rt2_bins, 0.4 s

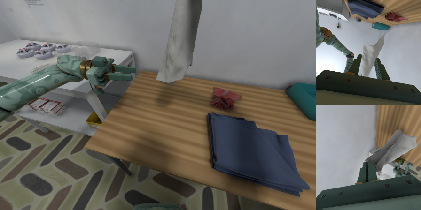R 527 -91 1335, 77 17 -62, -63 0 -78, 3. L 527 95 1061, -9 -100 -3, 100 -9 0, 38. Base. Head 0 47. Camera 200 0 1252, 68 0 -73, 0 -100 0

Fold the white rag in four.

0 121 128 125 125 135 172 241 127 123 128 128 128 122 167 128 128 128 128 128
